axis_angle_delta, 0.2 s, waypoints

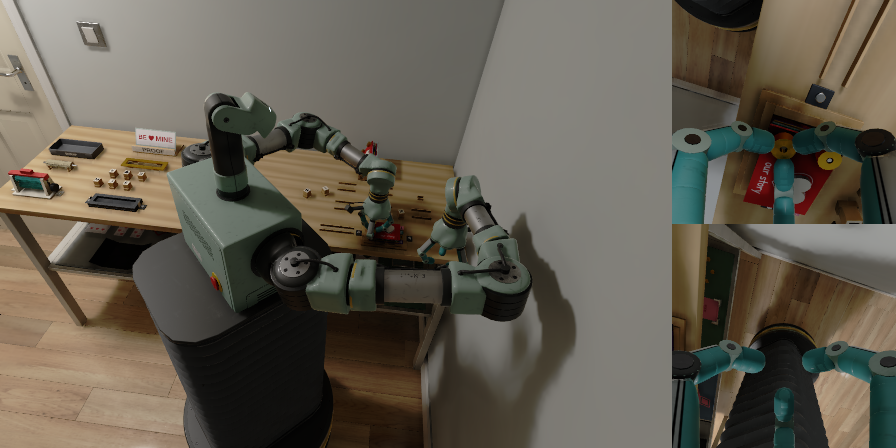R 470 -255 165, 0 0 -100, -84 -54 0, 36, tips 0 -26 133, 23 13 133, -22 13 133. L 492 24 36, 0 0 -100, -8 100 0, 19, tips 0 17 132, 15 -9 132, -15 -9 132. Base. Camera -231 -637 990, 47 55 -69, 79 -61 5

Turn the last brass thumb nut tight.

right position: 0.0 0.0 0.0; rotation: -1.00 0.06 0.04 0.1; gripper: 3.6; thumb: 0.0 0.0 0.0; index: 0.0 0.0 0.0; middle: 0.1 0.0 0.0
left position: 0.1 0.0 0.0; rotation: 0.00 0.00 1.00 13.5; gripper: 1.6; thumb: 0.0 0.2 0.0; index: 0.0 0.0 0.1; middle: 0.4 0.2 0.0
base: 0.0 0.0 0.0
